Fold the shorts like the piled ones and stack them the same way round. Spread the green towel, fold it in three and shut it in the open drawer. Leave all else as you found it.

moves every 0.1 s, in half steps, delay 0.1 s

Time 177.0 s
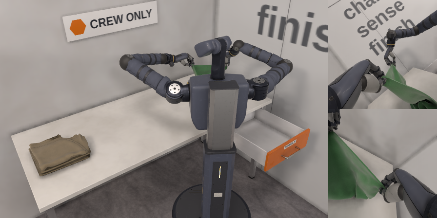C531 R595696720493600503465495593000t516548621i520560626m503558625r488552622l472554609e674673657 L537686709562575522429566475000t517451621i520442625m505446625r487449622l472447609e440648637

R489464473504512498500 L480496504502502498500
R488466471504512498500 L480496504500502498500e491512495
R488466471504512498500 L481496506e491514495
R487466473503512496500 L481496506500502500500e493510495
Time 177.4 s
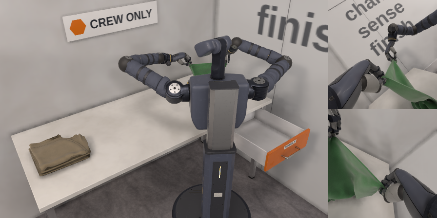C531 R593688715496600507474492596000t516548621i520560626m503558625r488552622l472554609e673667658 L533685710563575521429566476000t517451621i520442625m505446625r487449622l472447609e438650636

R489474479502510498500 L484498504
R495488489 Lm500511494
hold
hold
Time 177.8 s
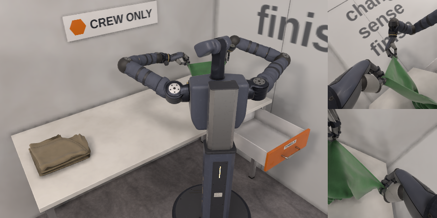C531 R590684711498600508479491597000t516548621i520560626m503558625r488552622l472554609e670663659 L530684711563575520429567477000t517451621i520442625m504446625r487449622l472447609e437651635

R502500502 Lr500501500
hold
L498500500
hold
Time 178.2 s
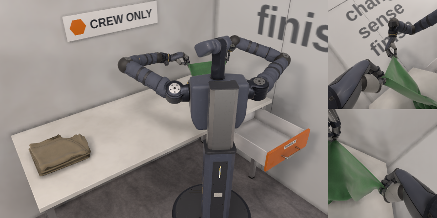C531 R591684711498600508479492597000t516548621i520560626m503558625r488552622l472554609e670663659 L530684711563575520429566477000t517451621i520442625m503446625r487450622l472447609e437651635

hold
hold
hold
hold
hold
